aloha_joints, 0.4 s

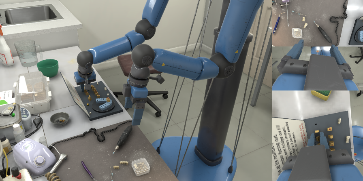R joints -2 18 63 -25 -84 96, 534 -296 37, -1 -42 -91, -100 2 0, 19. L joints -8 4 109 0 -102 -3, 483 157 164, 17 -3 -98, -19 -98 0, 94. Torso joints 754. Base. Camera 795 811 716, -38 -76 -53, -89 45 -1
[-0.140, 0.062, 1.897, 0.008, -1.783, -0.049, 1.00, -0.032, 0.320, 1.098, -0.439, -1.459, 1.683, 0.20, 0.754, 0.000, 0.000, 0.000]

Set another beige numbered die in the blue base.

[-0.140, 0.062, 1.897, 0.008, -1.783, -0.049, 1.00, -0.031, 0.321, 1.094, -0.439, -1.456, 1.684, 0.10, 0.754, 0.000, 0.000, 0.000]
